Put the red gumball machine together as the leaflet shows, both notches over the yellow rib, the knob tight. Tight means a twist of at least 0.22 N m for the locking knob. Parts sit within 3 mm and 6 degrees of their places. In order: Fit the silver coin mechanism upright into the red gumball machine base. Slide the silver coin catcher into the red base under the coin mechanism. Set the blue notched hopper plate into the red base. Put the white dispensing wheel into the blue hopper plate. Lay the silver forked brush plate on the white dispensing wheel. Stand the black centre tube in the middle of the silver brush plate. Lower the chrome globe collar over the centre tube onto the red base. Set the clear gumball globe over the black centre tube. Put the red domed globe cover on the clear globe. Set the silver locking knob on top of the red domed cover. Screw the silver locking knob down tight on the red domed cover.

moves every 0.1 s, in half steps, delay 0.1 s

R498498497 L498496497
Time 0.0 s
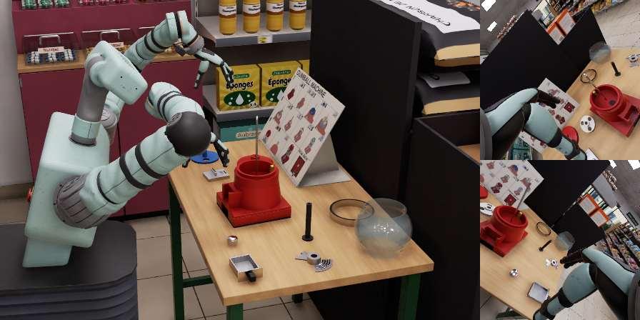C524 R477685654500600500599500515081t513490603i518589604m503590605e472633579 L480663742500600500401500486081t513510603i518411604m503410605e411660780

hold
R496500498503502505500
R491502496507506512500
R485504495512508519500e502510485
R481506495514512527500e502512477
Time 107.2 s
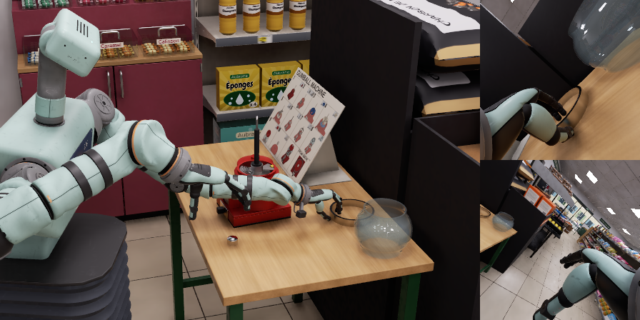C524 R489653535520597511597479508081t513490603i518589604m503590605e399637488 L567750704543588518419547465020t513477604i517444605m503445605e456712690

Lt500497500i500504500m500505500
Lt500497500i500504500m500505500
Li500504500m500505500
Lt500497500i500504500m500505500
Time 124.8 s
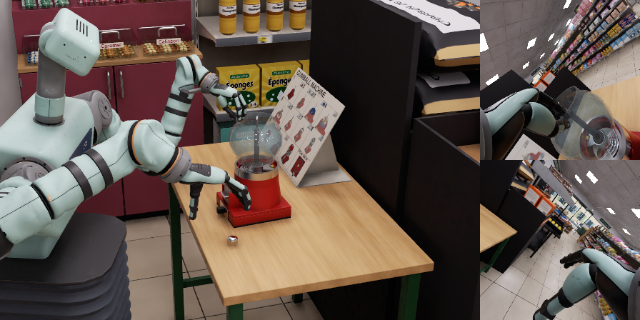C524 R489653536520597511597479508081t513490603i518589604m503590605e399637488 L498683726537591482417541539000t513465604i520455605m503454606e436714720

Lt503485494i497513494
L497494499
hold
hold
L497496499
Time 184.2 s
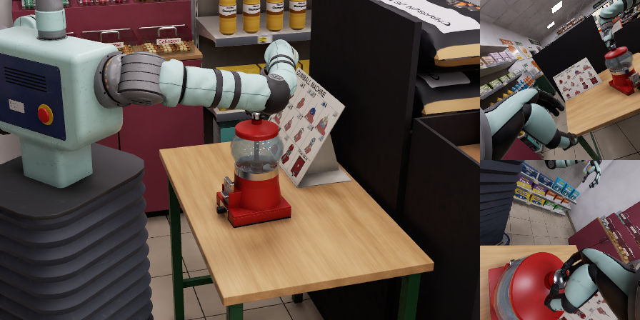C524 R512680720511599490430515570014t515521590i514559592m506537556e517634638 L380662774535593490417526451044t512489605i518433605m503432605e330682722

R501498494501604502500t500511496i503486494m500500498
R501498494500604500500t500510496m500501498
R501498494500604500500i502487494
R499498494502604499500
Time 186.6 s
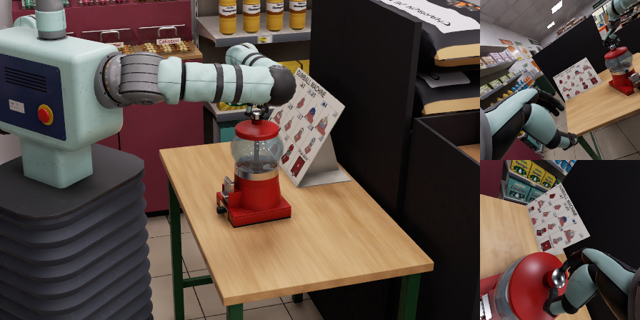C524 R512679719492599488563514577021t514516591i514563592m506538553e520628634 L380662774534593490417526451044t512489605i518433605m503432605e331682722

R499496498501394502500i500500499m500500505
R499496498503394501500i499500499m500500505
R500498500501396502500m500500505
R500498500500396500500
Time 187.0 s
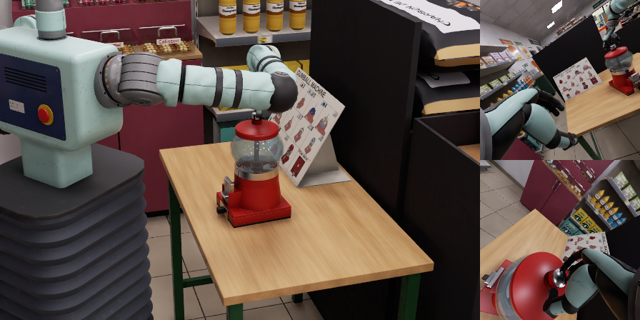C524 R512679719503599486488515598022t514516591i514563592m506537558e520630630 L380662774534593490417526451044t512489605i518433605m503432605e331682722

R497496499500394500500m500499503
R497496499500394500500
R497498499500396500500
R496496498499396498500
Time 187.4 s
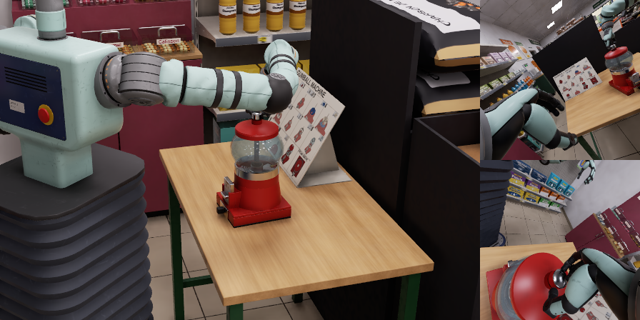C524 R512679720512599492421514560021t514516591i513563591m506536562e517633639 L380662774534593490417525451044t512489605i518433605m503432605e331682722

R496496498497394499500
R498498497497396499500
R498498497498396497500
R499496498500394496500
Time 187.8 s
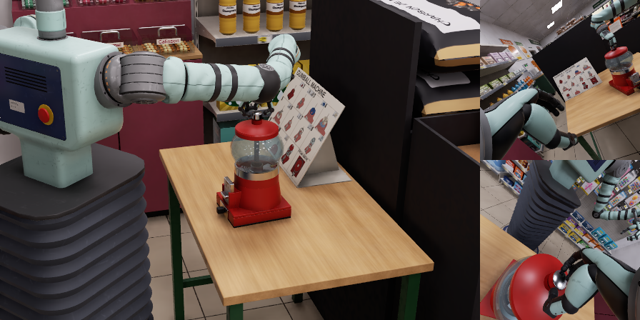C524 R512679720513599503402513486021t514516591i513563591m506536562e511632655 L380662774534593490417525451044t512489605i518433605m503432605e331682722

R501496497498402497500
R500496496498440497500
R500496496498480497500
hold
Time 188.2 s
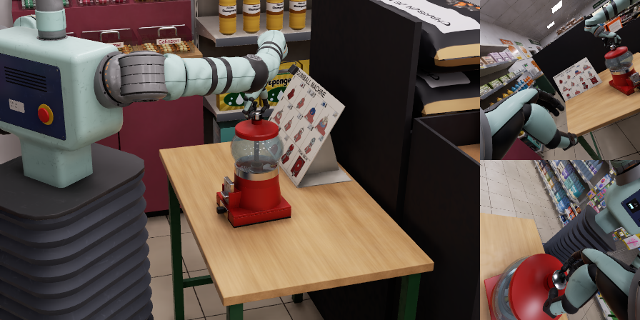C524 R511679720509599510431514429021t514516591i513563591m506536562e505630664 L380663774534593490417526451044t512489605i518433605m503432605e331682722

hold
R501502497500504500500t500503500i500497500
R500506500500510500500t500505500i500495500
R499504498502512499500
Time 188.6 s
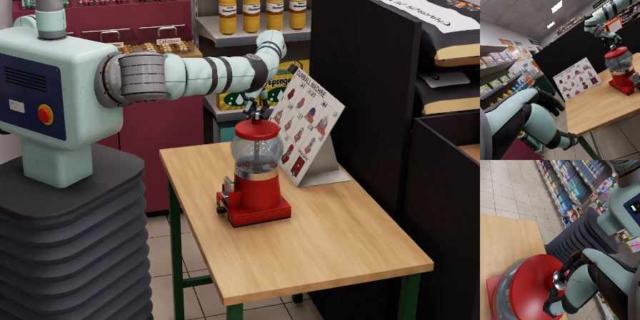C524 R512680720510599510431514429021t514516591i514563591m506536562e504630665 L380662774534593490417526451044t512489605i518433605m503432605e331682722

R500498496502518499500i500495500
R501498497500550500500t500498500i500499500
R501498497500584500500t500505498i501493497m500500499
R502498496500600500500t502514495i503486493m500500497
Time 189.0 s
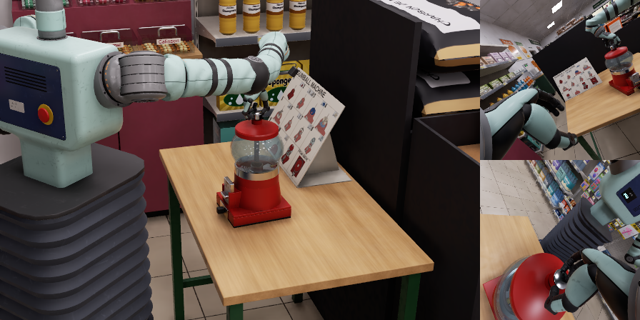C524 R512680720512599508418515445016t514519591i514559592m506536562e506631663 L380662774535593490417526451044t512489605i518433605m503432605e331682722

R502498496503604501500t502519492i504481490
R501496497503604501500t502517493i503482490m500500497
R501496497501604502500t502517494i503482491m500500497
R502496499503604501500t502516494
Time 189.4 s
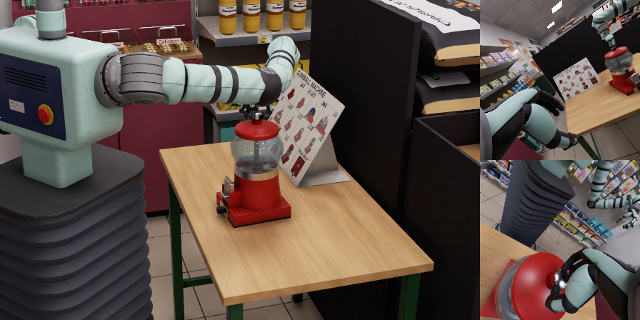C524 R512681720515599497403516518013t514521590i514558591m506536559e513634649 L380662774534593490417526451044t512489605i518433605m503432605e331682722

R502496499503604501500t502514495i503483492m500500497
R502496496504604502500t501513495i502484492
R502496496504604502500t501512496i503486493m500500498
R502496496503604501500t500510497m500500498
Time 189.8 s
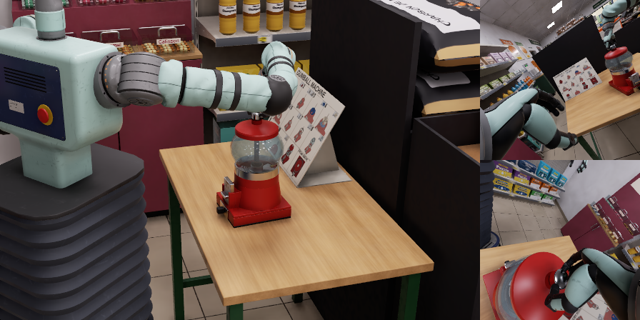C524 R512680720509599488445515582013t515522590i514558592m506536555e518633635 L380662774535593490417526451044t512489605i518433605m503432605e331682722

R502496496503604501500t500509497i502488494m500501498
R502498496503604501500t500508497
R502498496503604501500t501507498i501489495
R502496496503604501500i502490495
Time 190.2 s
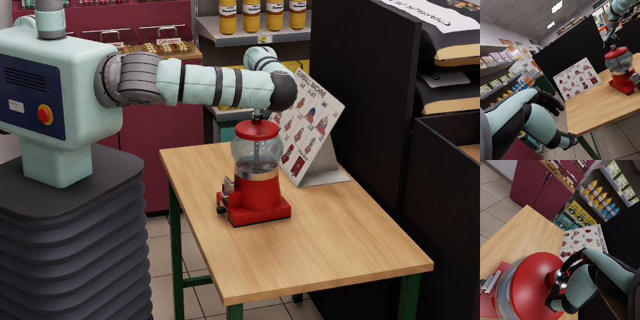C524 R511680720498599485519515597014t514521590i514558592m506537553e520629630 L380662774534593490417526451044t512489605i518433605m503432605e331682722

R501496494502604499500
R500496496502604499500t500506498
R500496496502604499500
R500496496502604499500t499506499
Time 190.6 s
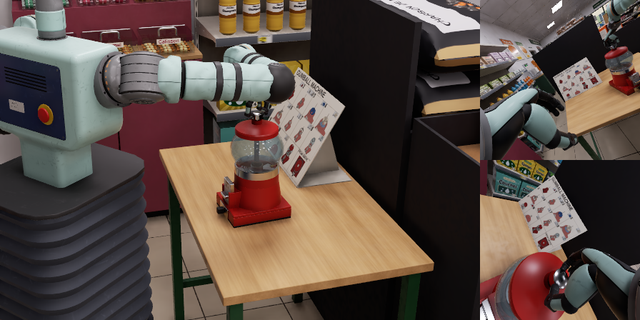C524 R511680719489599490577515563014t515521590i515558592m506537553e519626638 L380663774534593490417525451044t512489605i518433605m503432605e331682722

R500496496501596497500
R501496497501558497500
R502496496501520497500
Rt501505499i501491496
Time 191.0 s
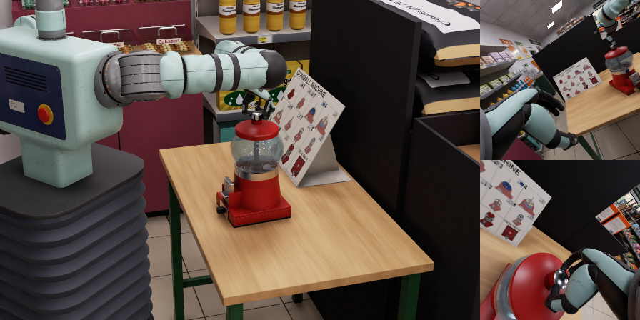C524 R511680720486599501599514494014t514521590i515558592m506537553e515622649 L380663774534593490417525451044t512489605i518433605m503432605e331682722

Rt501506499i501491495
Rt500505499i500493496
R501494494502494499500t500502500i500497499
R501490494502484499500t499500500i500501500
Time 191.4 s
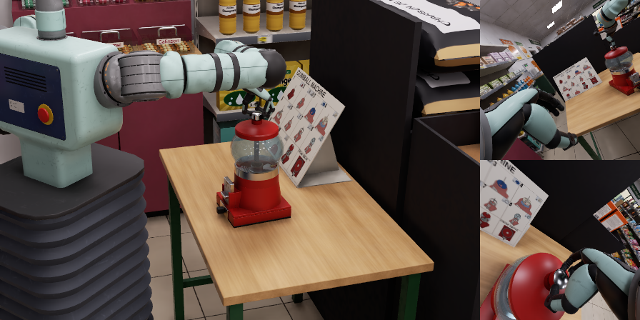C524 R511680720486599501599514493014t515521590i515558592m506537553e515622650 L380663774534593490417526451044t512489605i518433605m503432605e330682722

R502490496500450500500t499498500i500501500
R501494497500414500500t499498500i500502499
R501496497500396500500t499497500i500502499
R501496497500394500500t499496500i500503499
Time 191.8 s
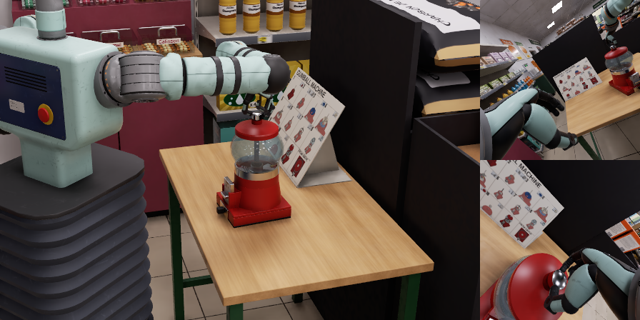C524 R511680720487599496595514528017t514519590i515560593m506537553e517625643 L380662774535593490417526451044t512489605i518433605m503432605e330682722

R500498500503394501500t499498500i500503500
R498498501503392501500i500502500
R500496500503392501500m500499503
R500496500503394501500i499500500m500499506
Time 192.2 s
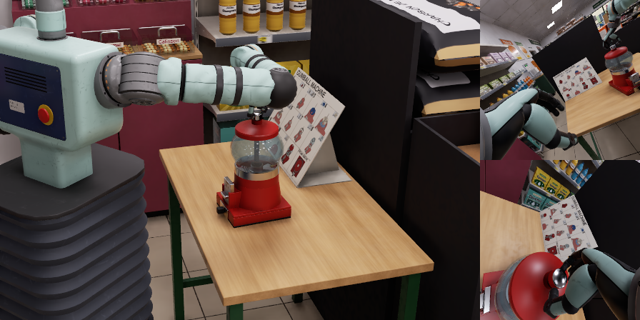C524 R512680719494599487546515587022t513516590i515563592m506537553e520628632 L380662774534593490417526451044t512489605i518433605m503432605e331682722

R500496500503394501500m500499506
R499496498500394500500i499499499m500500505
R498496501500394500500m500500504
R498496501501396502500
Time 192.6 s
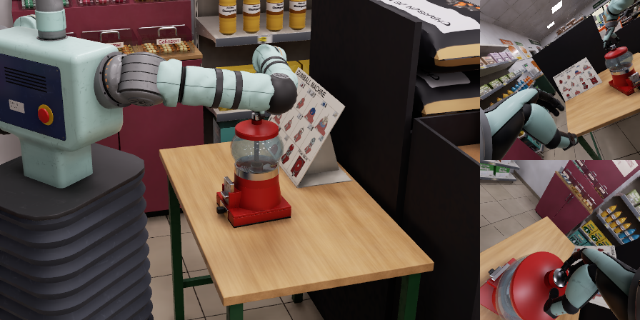C524 R512680719505599486469515594021t513516590i514563592m506536559e520631631 L380662774534593490417526451044t512489605i518433605m503432605e331682722

R497496499501396502500
R496496498500396500500
R496496498499396498500
R497496499499396498500
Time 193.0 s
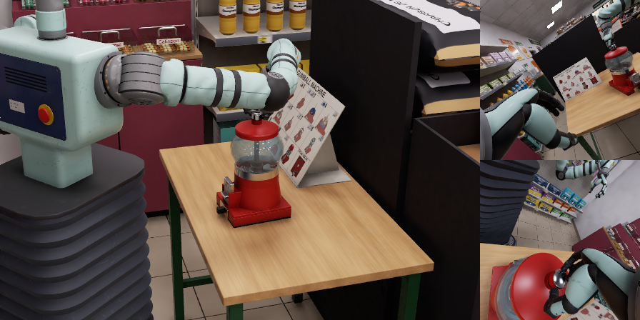C524 R512680720513599494411514544020t513516590i514563591m506536562e516634643 L380662774534593490417525451044t512489605i518433605m503432605e331682722

R499496498499396498500
R498498497499394498500
R498496497498394497500
R498496497498402497500
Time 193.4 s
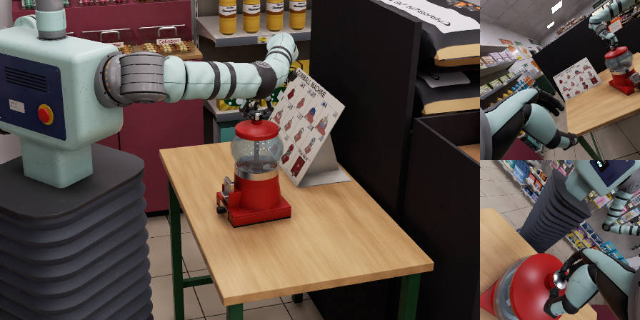C524 R512680720512599506407514467020t513516590i514563591m506536562e509631659 L380662774534593490417525451044t512489605i518433605m503432605e331682722

R501496497498440497500
hold
hold
R500498496
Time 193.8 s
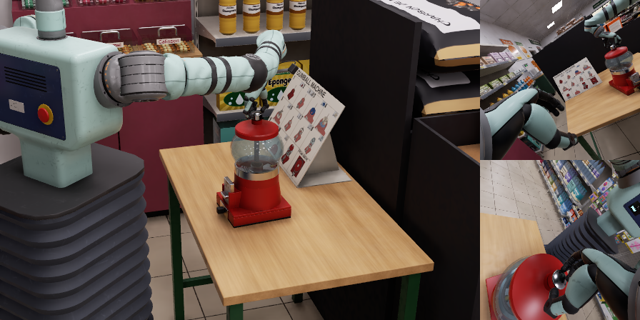C524 R512679720510599510432514428020t513516590i514563591m506536562e504630665 L380663774534593490417526451044t512489605i518433605m503432605e330682722

hold
Rt501503500i500497500
R499500498500504500500t501505500i500495500
R499504498500510500500i501495500
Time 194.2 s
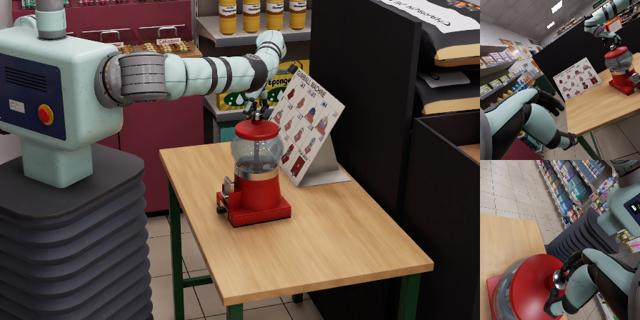C524 R512680720510599510432514428020t513517590i514562591m506536562e504630665 L380662774534593490417526451044t512489605i518433605m503432605e331682722

R500504496502512499500i500498500
R500500496503518501500t500501499i500497499
R501498497501550502500t501509497i502490496m500500498
R501498497500584500500t502517494i503483492m500500497
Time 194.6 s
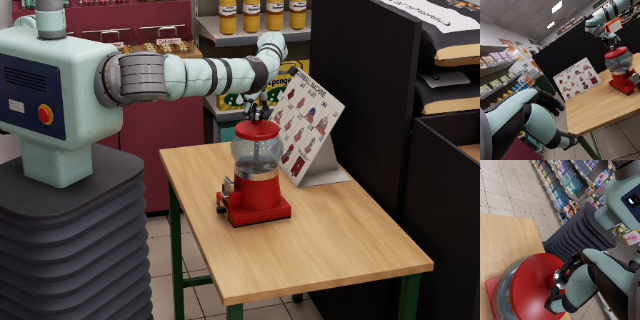C524 R512680720511599510425515435015t513520590i514559591m506536562e505631664 L380662774534593490417526451044t512489605i518433605m503432605e331682722

R501498497500600500500t503518493i504482491
R502498496501604502500t503519492i504481490m500500497
R504498495503604501500i502482491m500500497
R503498493502604499500t504517493
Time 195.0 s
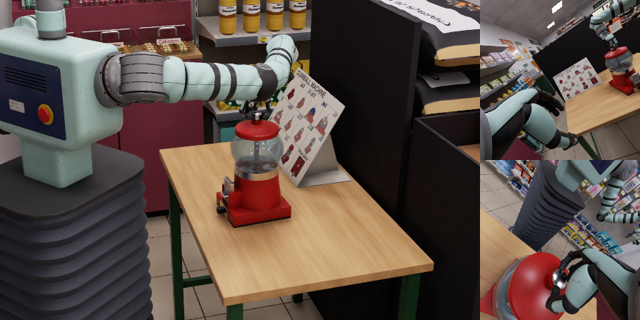C524 R512680721514599500401514499014t512521590i519558591m506536559e511633654 L380663774535593490417526451044t512489605i518433605m503432605e331682722

R503498493502604499500i501483492m500500497
R503498493503604501500t504515493i500484492
R503498493503604501500t504515494m500500497
R503498493500604500500t503514494i502485493m500501498
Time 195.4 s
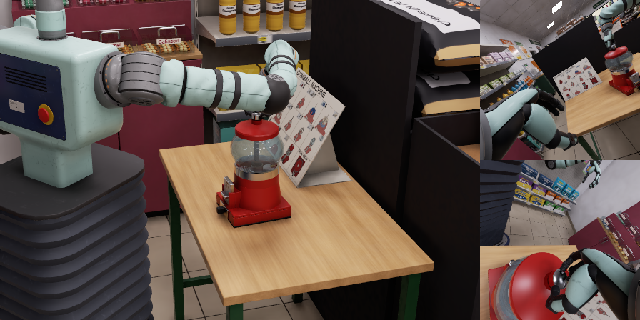C524 R512680720511599490430515570014t514521591i515558592m506536555e517634638 L380663774535593490417526451044t512489605i518433605m503432605e330682722

R501498494500604500500t502513495
R500498493503604501500i502486493m500501499
R499498494503604501500t501512495i502486494
R499498494500602500500
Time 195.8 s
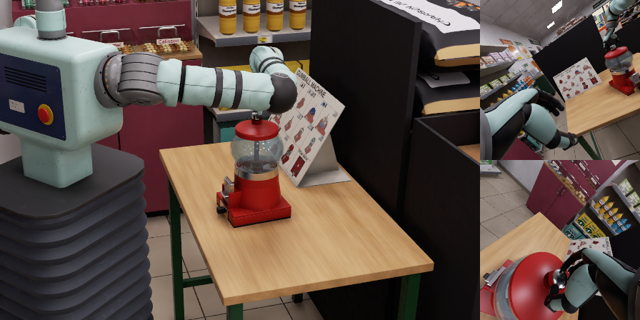C524 R512680720500599486500514599014t515521590i515559592m506537553e520630630 L380662774534593490417526451044t512489605i518433605m503432605e331682722

R499498494500604500500
R497498495500604500500t501511496i501486494
R498498497500604500500
R498498497499604498500
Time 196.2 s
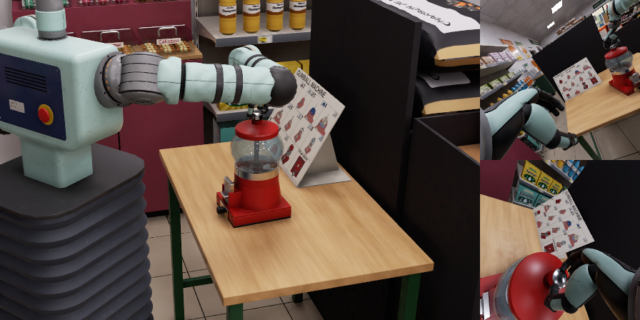C524 R512680719490599491570514570014t515521590i515559592m506538553e520627635 L380662774534593490417525451044t512489605i518433605m503432605e331682722

R498498497499604498500
R498498497500596500500
R498496497499560498500
R499496498499522498500
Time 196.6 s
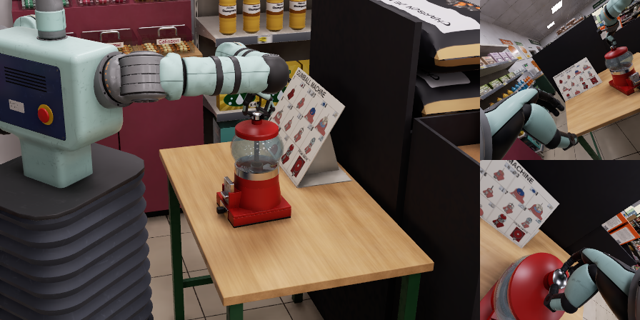C524 R511681719486599501599514502014t516521590i514558592m506538553e516623647 L380662774534593490417525451044t512489605i518433605m503432605e331682722

hold
hold
R498496497498494485500t500508497i501491496
R498494497498490473500t500503499i500497499
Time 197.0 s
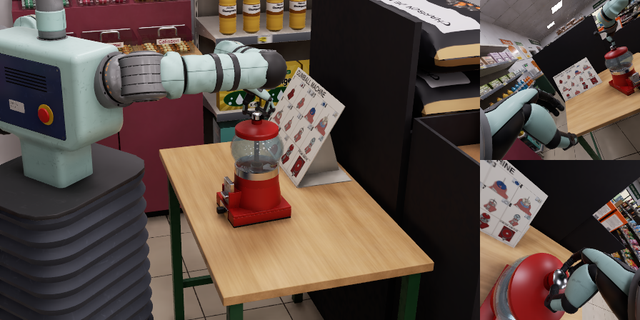C524 R511680720487599502599513493014t515521590i514558592m506538553e515622650 L380662774534593490417526451044t512489605i518433605m503432605e331682722

R499494498499490479500t500499500i500501500
R501496497500482493500t500498500i500502500
R501498497500450500500t500498500i500502500
R502500496500416500500t499497500i500502499
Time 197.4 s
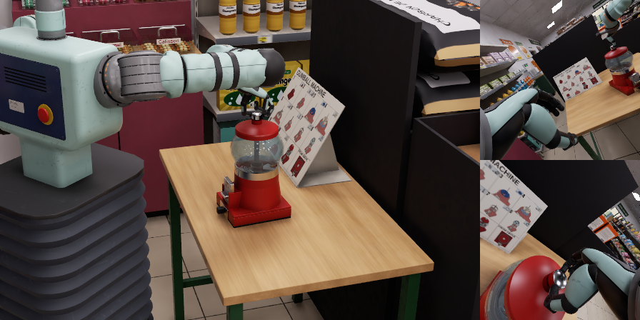C524 R511680720500600500600500503016t515520590i514560592m506538553e515622650 L380663774535593490417526451044t512489605i518433605m503432605e331682722

R501498494500400500500t499497500i499503499
R500498496500396500500m500500501
R501498497503396501500m500499505
R502496499501396502500m500500505
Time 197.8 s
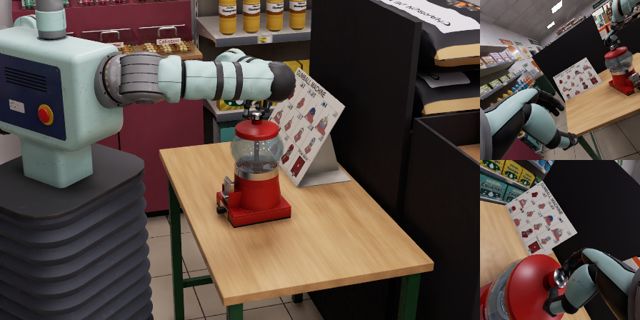C524 R512680719501600499575500566021t514517590i514563591m506538553e520626635 L380662774534593490417526451044t512489605i518433605m503432605e331682722

R500496500501394502500t499500500m500500505
R500498500501394502500m500500505
R503496501501398502500i500499500
R503494501502398503500
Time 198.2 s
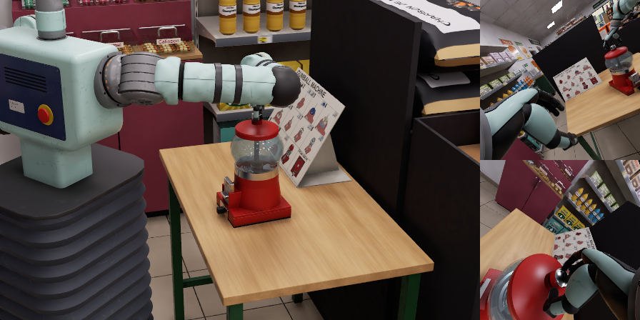C524 R511681719501600498505502600021t514516590i513563591m506537559e521624625 L380662774534593490417526451044t512489605i518433605m503432605e331682722

R498494501502398503500m499500501
R497496499502404503500
R497496499501440502500m500500501
R496496500501478502500
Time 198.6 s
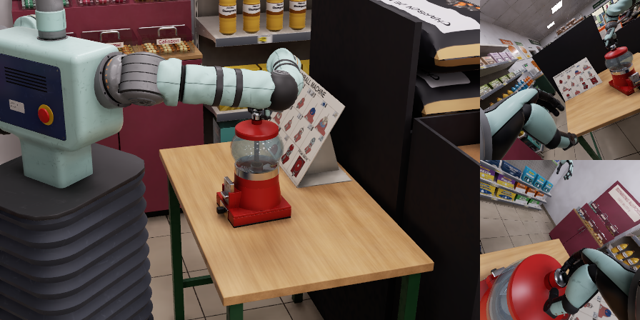C524 R512680720501600500435501576021t513516590i514563591m505537562e520630632 L380662774534593490417525451044t512489605i518433605m503432605e331682722

hold
R500496496
Rt500503500i500497500
Rt501505500i501495500
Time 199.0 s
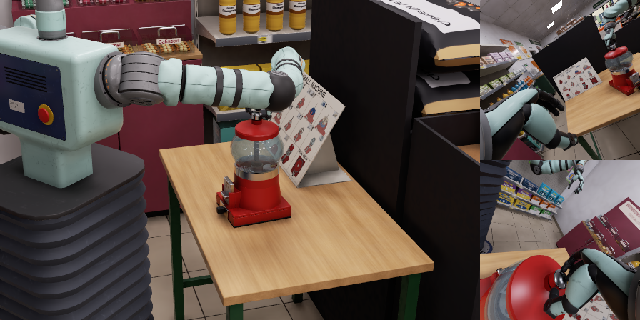C524 R512680720500600501428500569021t513516590i514562591m505537562e519630634 L380662774534593490417526451044t512489605i518433605m503432605e331682722

hold
Ri500501500
Rt500499500i500499500
Rt500505498i501492497m500500499
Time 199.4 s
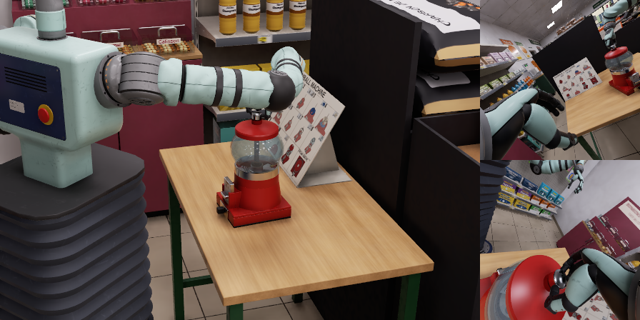C524 R512680720500600500428500570016t514520590i514560592m505537562e519630634 L380662774534593490417526451044t512489605i518433605m503432605e331682722

Rt501512495i503484493m500500497
Rt502518493i504480490
R499498498500502500500m500500497
R501498497500516500500t502519492i504480489m500500497
R501500497500530500500i504480489
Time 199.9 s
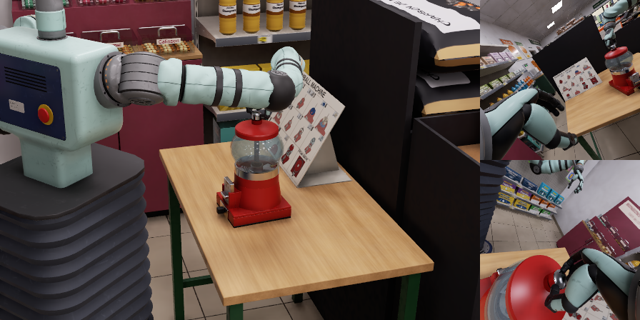C524 R512680720500600500429500570014t514521590i514558591m506537559e519630634 L380662774534593490417526451044t512489605i518433605m503432605e331682722

R501500497500536500500m500500497
R501500497500538500500
R501500497500538500500
R501500497500538500500m500500498e505480485
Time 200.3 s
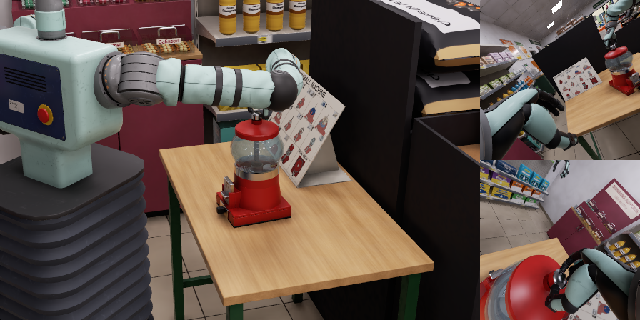C524 R512680720500600500448500585013t514522590i516558592m506537556e520628629 L380662774534593490417526451044t512489605i518433605m503432605e331682722

R499502498500538500500
R499502498500534500500
R501500497500522500500m500501498
hold
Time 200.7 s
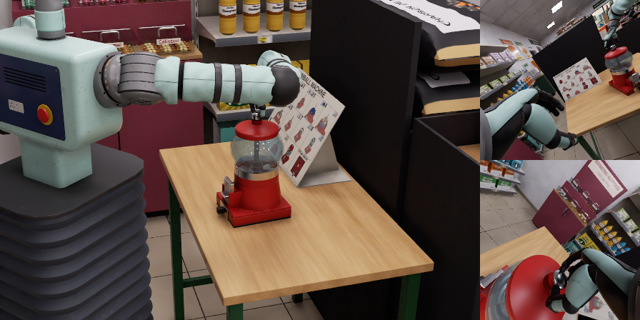C524 R512680720501600500473501596014t513521590i516558592m506537554e521624626 L380662774534593490417526451044t512489605i518433605m503432605e331682722

hold
hold
R501500497503520501500
R501500497503542501500
